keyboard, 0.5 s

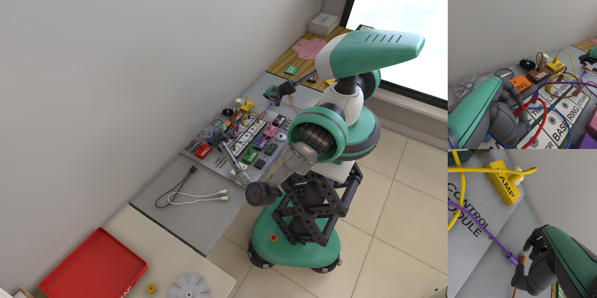R 295 1092 1362, 23 91 36, -84 -1 55, 14, tips 17 27 106, 17 67 107, 6 44 74, -10 40 66, -22 39 59. L 57 1066 1057, 62 70 36, 52 -3 -85, 2, tips 17 -35 106, 18 -58 109, 7 -46 63, -10 -43 56, -22 -42 51. Base. Camera 1942, 0 75 67, 100 0 0

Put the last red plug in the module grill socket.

R> a1 f21 s1 k1 q1 L> f6 w2 x2
